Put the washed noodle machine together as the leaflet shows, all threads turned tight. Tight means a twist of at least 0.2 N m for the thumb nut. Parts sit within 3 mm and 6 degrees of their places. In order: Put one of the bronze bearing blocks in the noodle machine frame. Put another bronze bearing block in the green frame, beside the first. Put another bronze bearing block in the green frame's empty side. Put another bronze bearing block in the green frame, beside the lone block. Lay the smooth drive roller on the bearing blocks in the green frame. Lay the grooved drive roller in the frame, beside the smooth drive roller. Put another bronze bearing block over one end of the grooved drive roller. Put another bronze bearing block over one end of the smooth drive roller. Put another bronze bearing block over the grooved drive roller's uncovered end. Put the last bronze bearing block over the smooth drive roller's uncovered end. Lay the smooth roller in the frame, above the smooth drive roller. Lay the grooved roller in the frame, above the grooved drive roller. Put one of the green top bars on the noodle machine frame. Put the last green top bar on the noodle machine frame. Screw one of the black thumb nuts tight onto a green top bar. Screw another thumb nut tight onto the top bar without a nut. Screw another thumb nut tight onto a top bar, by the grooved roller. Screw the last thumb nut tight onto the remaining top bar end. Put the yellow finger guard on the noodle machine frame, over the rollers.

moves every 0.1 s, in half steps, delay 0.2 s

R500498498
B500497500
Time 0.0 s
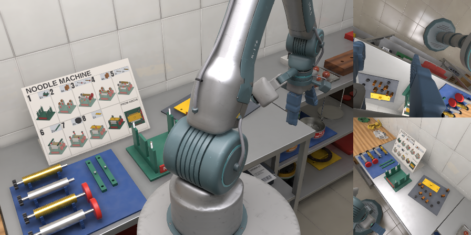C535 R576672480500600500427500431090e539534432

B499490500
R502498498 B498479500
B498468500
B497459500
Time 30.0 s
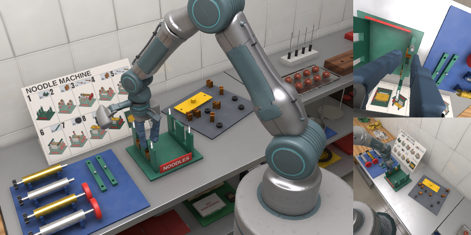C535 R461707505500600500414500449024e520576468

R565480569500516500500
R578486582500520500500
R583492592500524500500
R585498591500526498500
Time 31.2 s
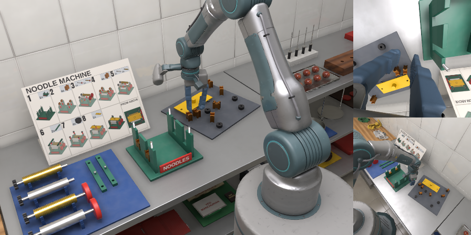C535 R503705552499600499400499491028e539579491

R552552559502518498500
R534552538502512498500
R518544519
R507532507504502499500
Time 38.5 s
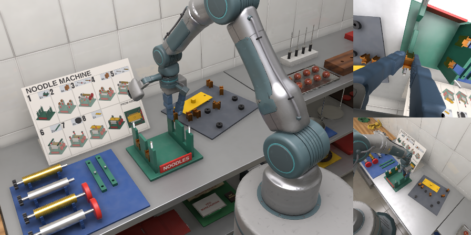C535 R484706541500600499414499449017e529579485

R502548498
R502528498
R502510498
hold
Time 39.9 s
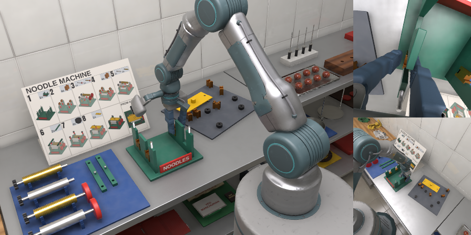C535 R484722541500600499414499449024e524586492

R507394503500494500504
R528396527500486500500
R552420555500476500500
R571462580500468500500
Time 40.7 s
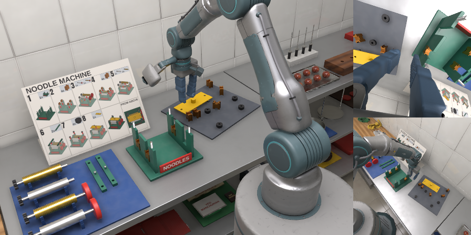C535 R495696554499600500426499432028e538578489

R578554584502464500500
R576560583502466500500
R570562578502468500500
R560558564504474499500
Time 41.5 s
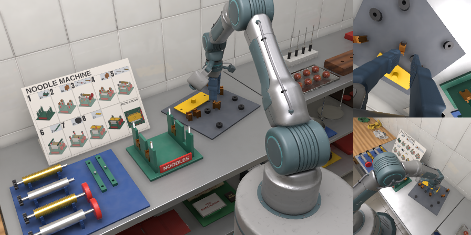C535 R527719591499600499468499405028e548598516

hold
hold
hold
hold
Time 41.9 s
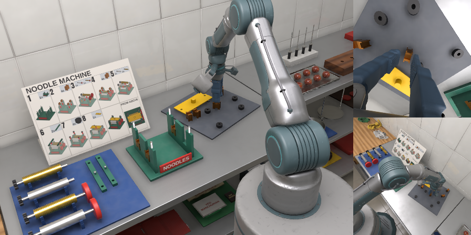C535 R530724594499600500470499405028e548602519

hold
hold
R499496496
hold
R499496496
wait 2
R500512498
R498528498
R498536498
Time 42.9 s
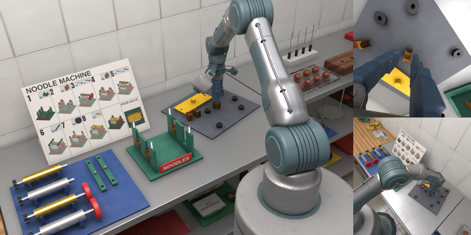C535 R530724593500600500470500405028e548602518

R500532498500502500500
R502518500
R502504502
hold
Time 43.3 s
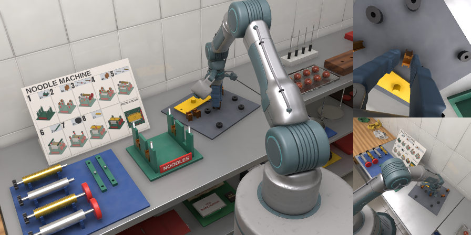C535 R529731594500600500469500405028e548606521

R500496498
hold
hold
R500498498502500500472
hold
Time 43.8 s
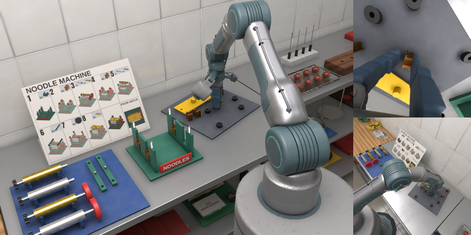C535 R530732594500600500469500405028e548606522

R499496496500500500500
hold
R502496498
hold
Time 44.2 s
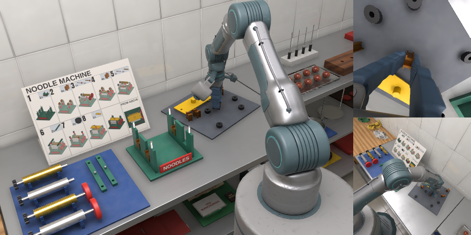C535 R530732594500600500469500405017e548606522

hold
hold
R496474491500502500500
R490452482500506500500
R479438455500514500500
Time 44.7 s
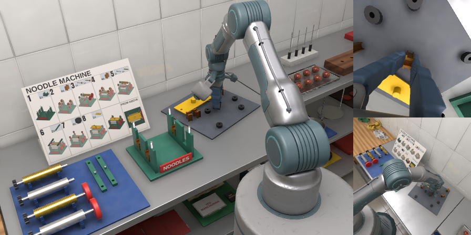C535 R530732594500600500469500405017e548606522

R466438431500520500500
R457442415500524500500
R453450409500528500500
R453456409498528500500
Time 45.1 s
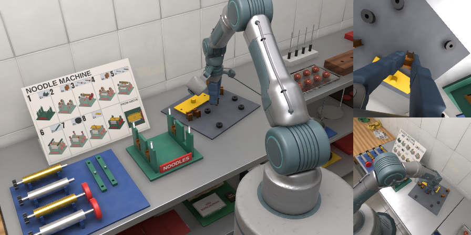C535 R525721586500600501460500408017e546596513

R453460407498528500500
R453464405498530500500
R453466405498530500500
R451468406498530500500
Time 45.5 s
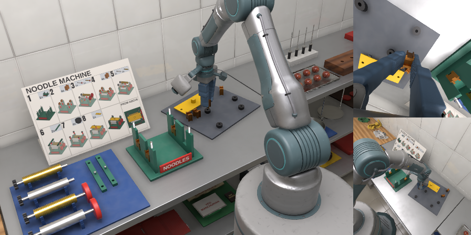C535 R517712569500600501444501417017e543583499

R450472404498528500500
R450474404498526500500
R453478405500526500500
R459484416500522500500
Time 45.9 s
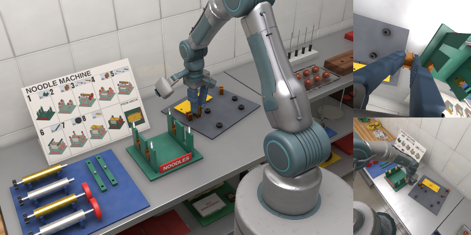C535 R506706549500600501427501432017e540575485

R466490431498516502500
R474498450498508502500
R483504467498504500500
R492504481
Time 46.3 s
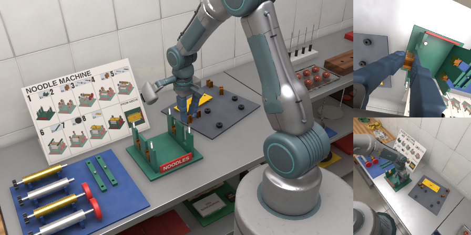C535 R496702529500600501415501447017e539570475

hold
hold
hold
hold
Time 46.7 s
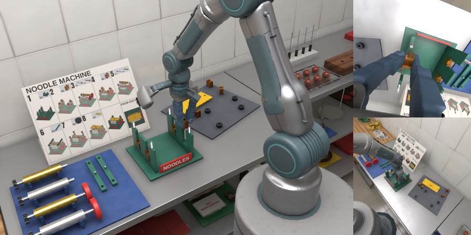C535 R493703524500600500414500449017e537570473

hold
R502498500
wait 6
R502502500
R502506502
R502508500
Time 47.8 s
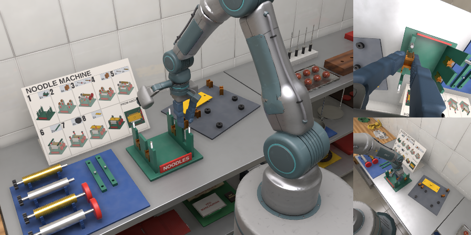C535 R493703524500600500414500449017e537570473

R502508500500500502500
R502504498
hold
hold
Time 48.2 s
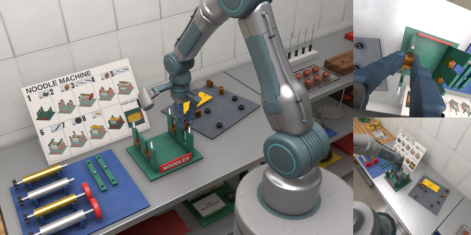C535 R494705525500600500414500449017e537571474

R500522500
R500550500
R500566500
R502564500
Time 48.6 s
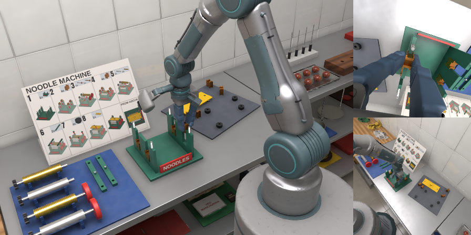C535 R494709525500600500414500449017e536572476

R502548500
R502528498
R500510498
hold
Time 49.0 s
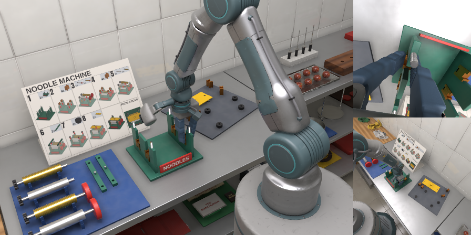C535 R494721525500600500414500449017e530578483

hold
R502498500500500500510
R502498500500500500507
hold
hold
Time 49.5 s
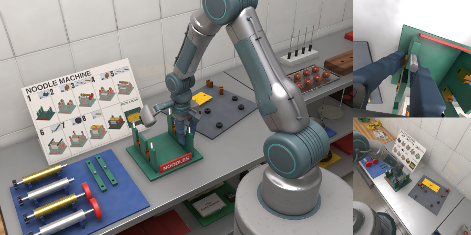C535 R494722525500600500414500449017e529578484

hold
hold
R499476496
R497450496
R497418495500498500500
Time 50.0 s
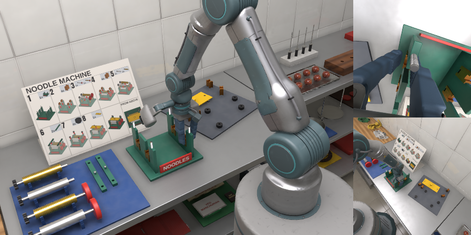C535 R494722525500600500414500449024e529579484

R494398489500494500520
R468406463500484500500
R440432436500472500500
R419460418500464498500
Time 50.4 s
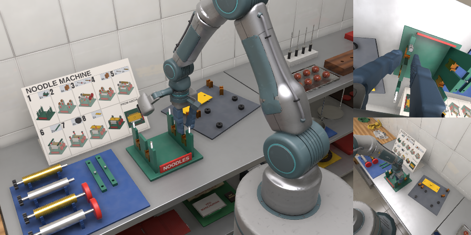C535 R493707524499600500415500447024e536571475

R413478411498460498500
R412490407498456500500
R412496407498456502500
R414502407498454500500
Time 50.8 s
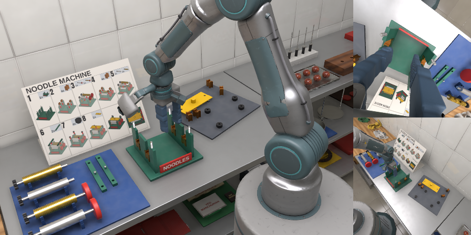C535 R479697510500600501428501431044e534568464

R412506407498452500500
R412510407498452502500
R413512409498452502500
R413514409498450502500
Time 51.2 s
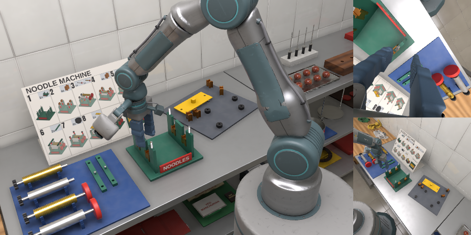C535 R461696491501600501455501411044e525571458

R413518409498450500500
R415520409498452500500
R415524411498454502500
R415528411498456502500
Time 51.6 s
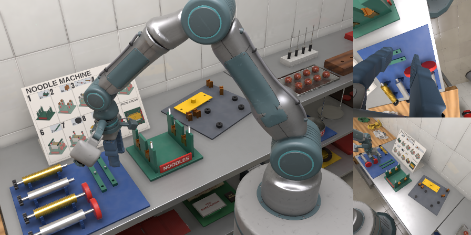C535 R439700469500600501494501400044e512576451

R415530411498456502500
R418536414500458502500
R423542419500462502500
R438544433498472500500
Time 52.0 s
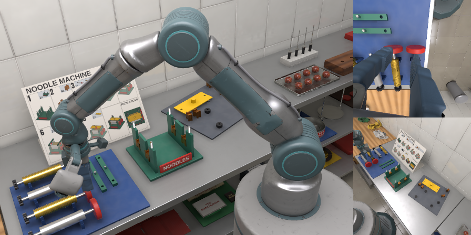C535 R420705450500600501528500404044e499586443

R454542452498480502500
R474536471498486502500
R487530484
R496518493
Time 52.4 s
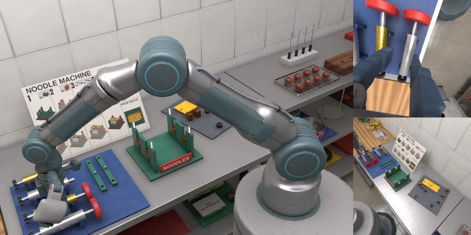C535 R406715435500600501548501412044e487598437

hold
hold
hold
hold
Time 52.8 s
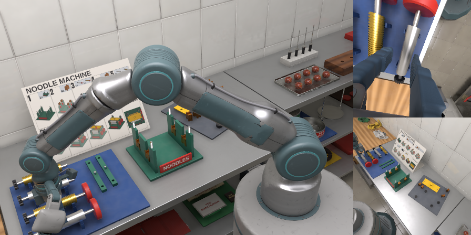C535 R404719433500600500551500414044e485602435

hold
hold
hold
R504496501
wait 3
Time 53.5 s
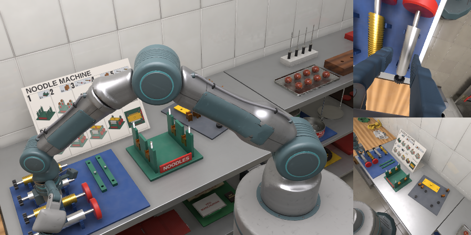C535 R404719433500600500551500414044e485602436

R504516499
R504536499
R506544499
R504538499
R504522501
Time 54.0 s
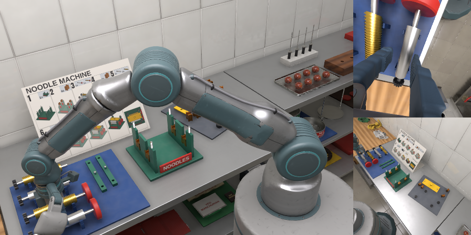C535 R405723433500600500551500414044e483603436

R503508504
hold
hold
R502496502500500500460
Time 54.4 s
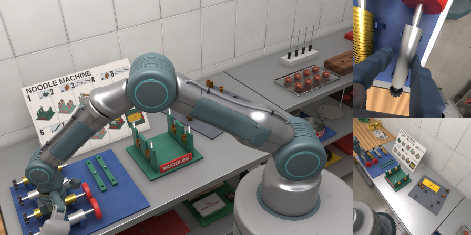C535 R405729434500600500551500414044e482606436

R502496502500500500460
R502496500500500500460
hold
R502496500500500500469
